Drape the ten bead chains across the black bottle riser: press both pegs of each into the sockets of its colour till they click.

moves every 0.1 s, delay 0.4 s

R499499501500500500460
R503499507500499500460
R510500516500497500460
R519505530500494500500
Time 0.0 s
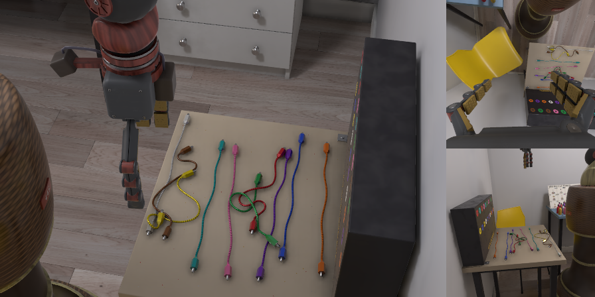C547 R476665402499600500507500600132e395547448

R528513542499491499460
R533521549499487499460
R533527551500485499460
R532531550500483499460
R531533548500482499460
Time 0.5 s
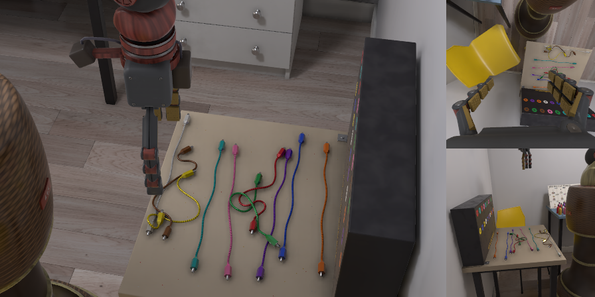C547 R481667411499600500501500600120e397547449

R530535546500481498460
R529537545500480498460
R529538545500479498460
R529539545501478498460
R529539544501478498468
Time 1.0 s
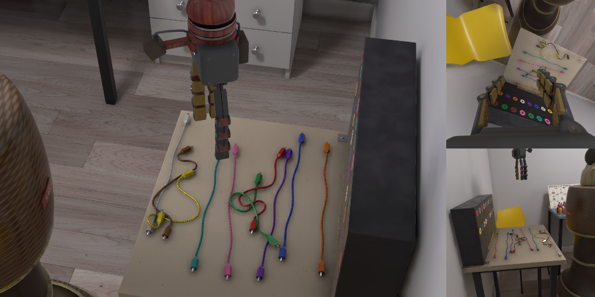C547 R499683437500600497472502596075e412552453

R529540542500478498500
R528540542500478498500
R528540542501478498500
R529540542501479498500
R529540542501479498500
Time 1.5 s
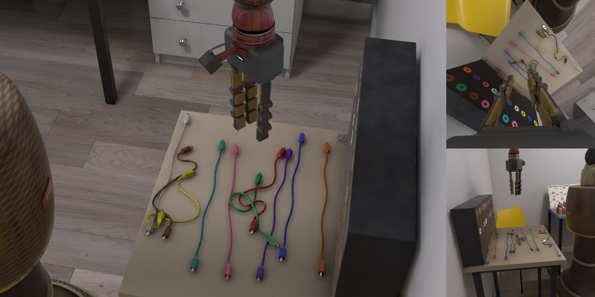C547 R515704460502600497438504579029e432563460

R529541541501480498500
R529541540501482499500
R529542539501483499500
R529543539501484498500
R528546536501486498500
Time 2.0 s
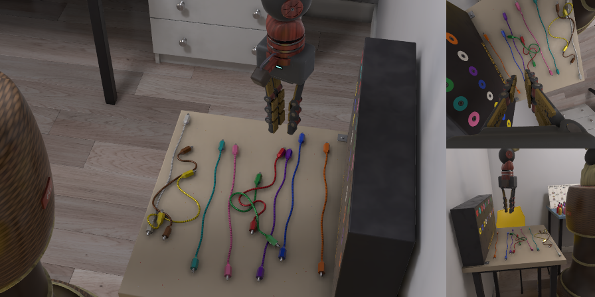C547 R529723481504600498415504553020e451580471

R528547532500489499500
R525545525500492499500
R521540517
R515531509
R509520503
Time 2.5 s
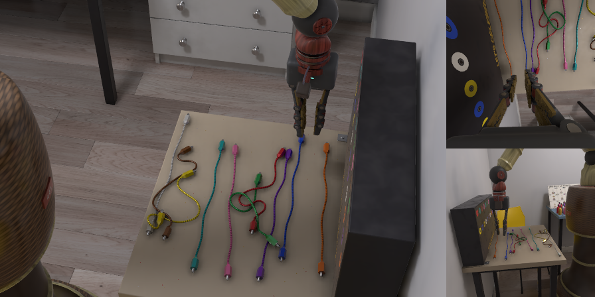C547 R546749504504600500403504524020e467604483

R503511499
R501503498
hold
hold
hold
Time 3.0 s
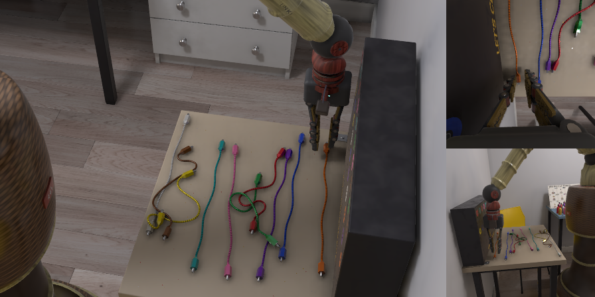C547 R555767511505600500402505519020e475626489

hold
hold
R498496498
hold
hold
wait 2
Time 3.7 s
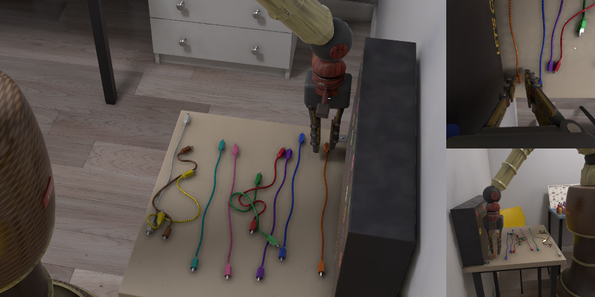C547 R555768511505600500402505519020e476627489

R501502498
R503507497
R502510497
R500510498
R499508499
R498506500
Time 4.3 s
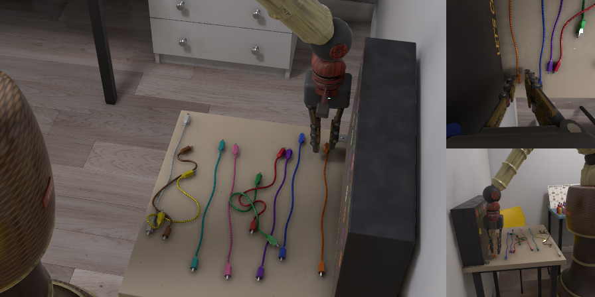C547 R555767510505600500402505519020e476627489

hold
hold
hold
R498501499501500500480
hold
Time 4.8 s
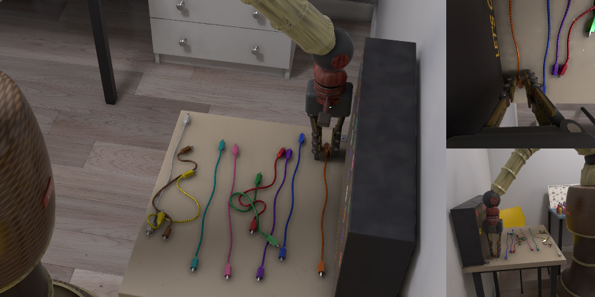C547 R556773510505600500402505519020e477632489

hold
hold
hold
hold
hold
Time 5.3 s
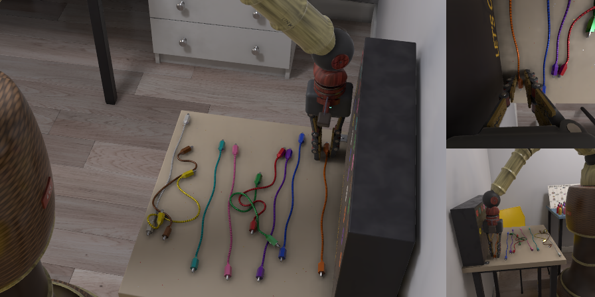C547 R556773510505600500402505519020e477632489

hold
hold
hold
R492491499
R484479499
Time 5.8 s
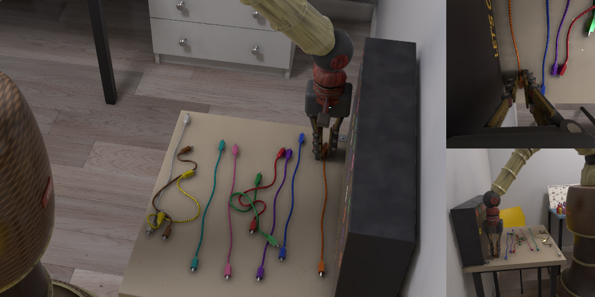C547 R556773510505600501402505519013e477632489

R479461495500503499500
R477449488500506500500
R479444480500509501500
R482445475500512502500
R486448469500515503500
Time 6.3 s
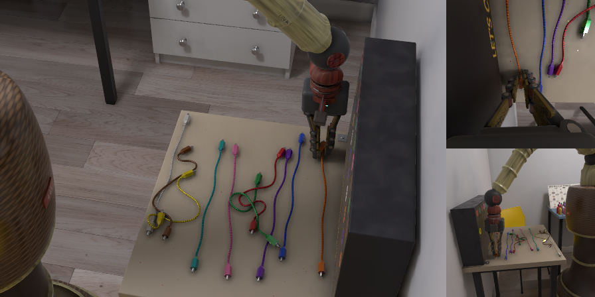C547 R553770510506600501402505519012e475627488

R487451465501517503500
R487454461501519502500
R486457457500520502500
R486462453500521502500
R486466450501522501500
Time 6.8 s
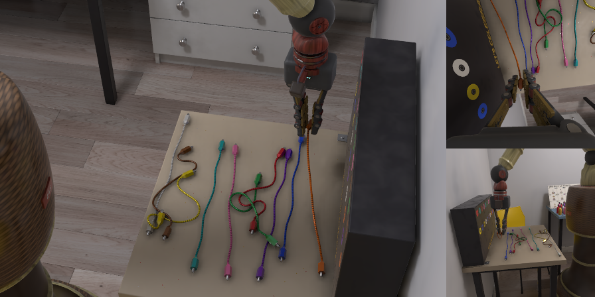C547 R544743500506600500407505536012e465600482

R484472447501522501500
R483475445501522502500
R482480444500523502500
R482483444500523501500
R479487443500523501500
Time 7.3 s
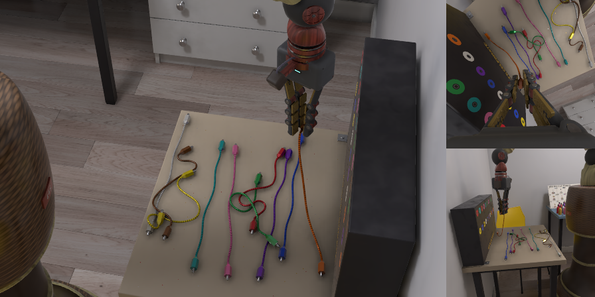C547 R537723478504600500426503567012e455583469

R478489443500522501500
R476492443500521501500
R474493445500521500500
R470495447500520500500
R466499452499518500500
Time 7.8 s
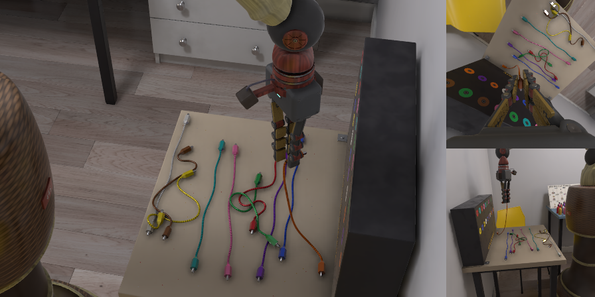C547 R528713449503600501459500591012e446574454

R465509464499516501500
R470521478499515501500
R498530492499513501500
R529534502499510500500
R548533504
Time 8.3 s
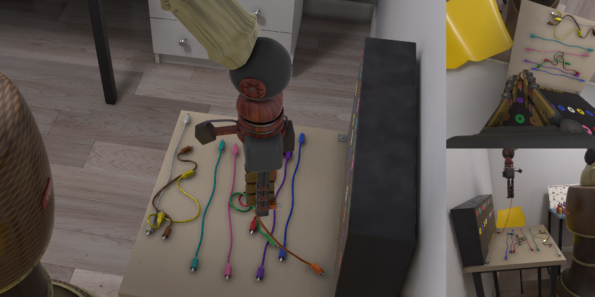C547 R514711421503600501494499600012e437570442

R552528502500502499500
R548517498
R541509496
R530503497
R520500498
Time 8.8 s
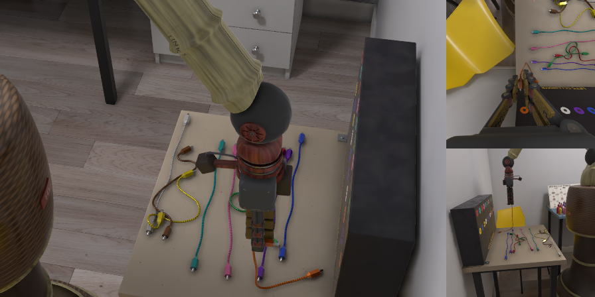C547 R515725416502600500514500599012e448581437

R510499499
hold
hold
hold
hold
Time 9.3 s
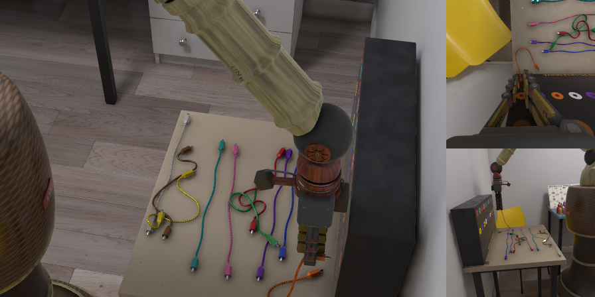C547 R537733414502600500515500599012e459593436

hold
R499498501
R499498502
hold
hold
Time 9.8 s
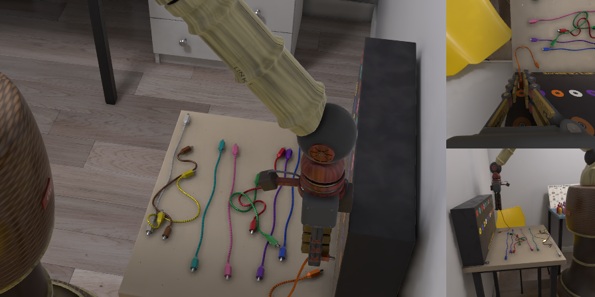C547 R538733414503600500515500599012e460594436

hold
hold
hold
hold
R501499500
